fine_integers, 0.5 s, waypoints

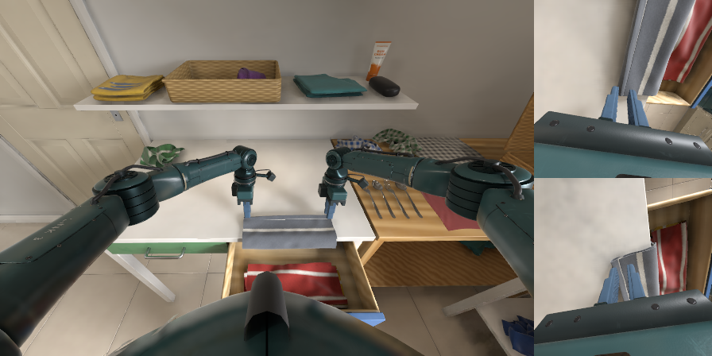R 515 -217 861, -24 -1 -97, -97 0 24, 16. L 519 68 863, -23 0 -97, -97 -2 23, 16. Base. Head 0 43. Camera 112 0 1405, 73 0 -68, 0 -100 0
51534,-21699,86076,20959,-20840,-2478,1580,51862,6806,86292,21172,-20799,-2459,1636,0,0,0,-4,7503

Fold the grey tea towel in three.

51493,-21827,88980,22593,-22669,1148,1880,51641,6870,89172,22925,-22527,1090,2166,18,2,0,22,7476
